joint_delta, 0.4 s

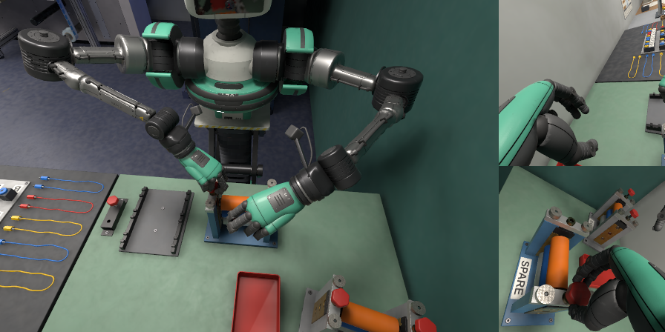R joints 122 46 -118 125 98 -38 9, 373 -21 254, 1 -1 -100, 41 91 0, 27, tips 13 24 124, 24 65 126, 7 67 126, -10 43 56, -22 41 51. L joints 107 52 -99 92 134 -44 -23, 524 80 354, -5 -41 -91, -59 75 -30, 38, tips 15 -20 125, 24 -73 125, 6 -74 125, -10 -40 66, -22 -39 60. Torso joints 366. Base. Camera 775 98 849, -62 -3 -78, -6 100 1

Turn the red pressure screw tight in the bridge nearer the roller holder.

R502499498501494501509508t501495500i500506500m500506500r500499500l500500500 L500500500500500500500501t500500500i500499500m500500500r500500500l500500500 B500500500
